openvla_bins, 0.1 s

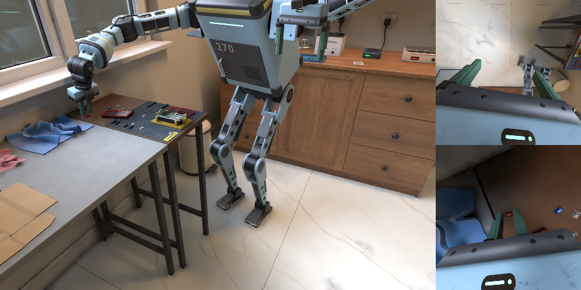R -570 -147 1233, -19 75 63, 56 -45 70, 22. L 219 -250 773, 3 85 52, -76 -32 57, 110. Base. Camera 1288, -3 -85 -52

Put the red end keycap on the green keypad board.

128 129 128 128 128 128 51 128 128 128 128 128 128 255 128 128 128
